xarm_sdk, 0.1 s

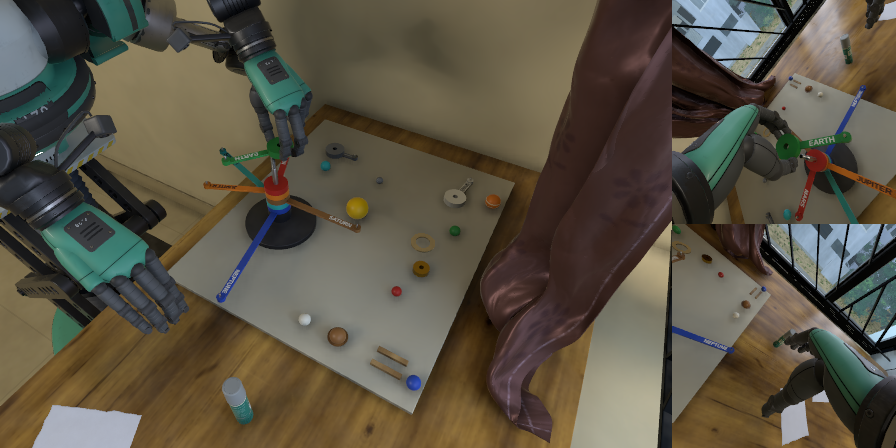R 462 -119 172, 0 0 -100, 100 0 0, 96, tips 15 -12 123, 21 106 124, 4 106 125, -13 107 122, -28 104 102. L 468 182 208, 0 1 -100, -94 34 0, 36, tips 15 -20 124, 24 -70 125, 6 -71 125, -10 -42 56, -22 -42 51. Base. Camera 835 -269 641, -34 58 -74, 86 50 0
right.set_servo_cartesian([462.1, -119.0, 171.6, -179.8, -0.2, 90.0])
right.set_gripper_position(850)
right.move_thumb(14.9, -12.0, 123.1)
right.move_index(21.1, 105.6, 124.2)
right.move_middle(3.9, 106.3, 125.3)
right.move_ring(-12.6, 106.7, 121.6)
right.move_little(-28.1, 104.4, 102.2)
left.set_servo_cartesian([467.8, 181.6, 207.7, 179.7, 0.5, -109.9])
left.set_gripper_position(319)
left.move_thumb(15.1, -19.8, 124.1)
left.move_index(24.3, -70.4, 125.3)
left.move_middle(5.8, -71.1, 124.7)
left.move_ring(-9.7, -42.3, 56.0)
left.move_little(-21.9, -41.5, 50.8)
base.move(0.0, 0.0, 0.0)

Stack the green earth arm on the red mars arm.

right.set_servo_cartesian([461.7, -119.0, 171.8, -179.9, -0.2, 90.0])
left.set_servo_cartesian([453.8, 181.2, 201.3, 179.8, 0.5, -109.9])
left.set_gripper_position(187)
left.move_thumb(16.8, -41.3, 119.1)
left.move_index(22.8, -60.5, 123.1)
left.move_middle(5.8, -61.4, 121.2)
left.move_ring(-9.8, -42.4, 55.8)
left.move_little(-21.6, -41.5, 50.8)
base.move(-0.2, 0.0, 0.0)
